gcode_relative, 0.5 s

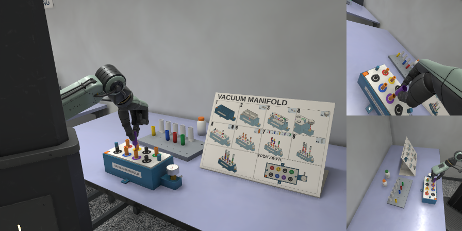R 225 -334 178, 5 -5 -100, 74 -67 7, 3, tips 19 40 148, 21 71 150, 8 54 76, -14 52 68. Base. Camera -722 -107 545, 88 -35 -31, -39 -92 -6

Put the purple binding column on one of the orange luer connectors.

G91 G1 X0.3 Y-0.3 Z-4.8 A0.9 B0.3 C0.0 S0.0
M100 (thumb) 0.9 0.4 0.0
